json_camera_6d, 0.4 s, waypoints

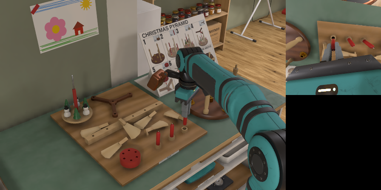R 162 66 1261, 0 84 55, -52 47 -71, 12. Camera 848, 0 -84 -55
{"arm": {"position": [0.162, 0.066, 1.261], "rotation": [0.856, 0.281, -0.433, -0.517, 0.471, -0.715], "gripper": 0.012}}

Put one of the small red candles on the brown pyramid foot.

{"arm": {"position": [0.193, -0.017, 1.231], "rotation": [0.861, 0.278, -0.427, -0.509, 0.474, -0.719], "gripper": 0.000}}
